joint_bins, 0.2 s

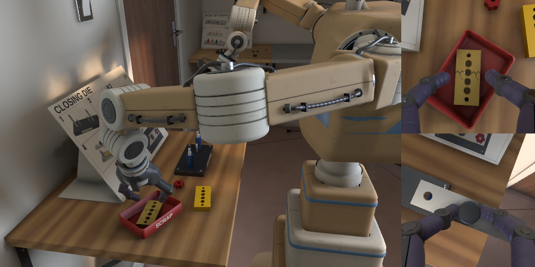R joints 122 28 -119 127 -55 -17 -105, 429 -159 917, 47 18 -87, 35 -94 0, 20, tips 0 -18 145, 0 19 146. L joints 96 45 -105 78 -59 26 134, 476 275 842, 6 -46 -89, -99 -11 -1, 43, tips 0 29 146, 0 -30 146. Torso joints 437. Base. Camera 211 862 1301, 20 -88 -43, -98 -20 -4

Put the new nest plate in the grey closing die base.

128 128 128 128 128 128 128 11 128 128 128 128 128 128 123 150 148 196 128 96 172 84 128 128 128 128 129 129 128 128 128 128
